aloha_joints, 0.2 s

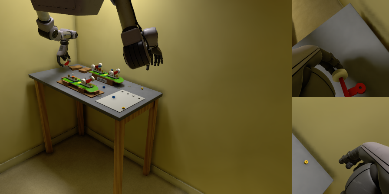R joints -36 30 139 9 -65 24, 307 -329 1006, 0 0 -100, 100 0 0, 96, tips 15 -12 123, 26 105 124, 5 106 125, -16 106 122, -40 102 103. L joints 25 18 58 15 -98 161, 477 453 862, 39 -11 -92, 91 -12 40, 80, tips 14 0 124, 25 -95 125, 5 -95 125, -12 -43 55, -28 -40 51. Torso joints 764. Base. Camera -824 -662 1348, 87 26 -43, 33 -94 8
[0.434, 0.309, 1.013, 0.259, -1.710, 2.817, 0.83, 0.014, 0.000, 0.124, 0.025, -0.095, 0.125, 0.005, -0.095, 0.125, -0.012, -0.043, 0.055, -0.028, -0.040, 0.051, -0.622, 0.518, 2.429, 0.165, -1.129, 0.427, 1.00, 0.015, -0.012, 0.123, 0.026, 0.105, 0.124, 0.005, 0.106, 0.125, -0.016, 0.106, 0.122, -0.040, 0.102, 0.103, 0.764, 0.000, 0.000, 0.000]

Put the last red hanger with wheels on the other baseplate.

[0.370, 0.322, 1.193, 0.284, -1.821, 2.844, 0.68, 0.017, -0.031, 0.122, 0.024, -0.078, 0.126, 0.005, -0.080, 0.124, -0.012, -0.042, 0.056, -0.027, -0.040, 0.051, -0.623, 0.518, 2.429, 0.164, -1.128, 0.428, 1.00, 0.015, -0.012, 0.123, 0.026, 0.105, 0.124, 0.005, 0.106, 0.125, -0.016, 0.106, 0.122, -0.040, 0.102, 0.103, 0.764, 0.000, 0.000, 0.000]
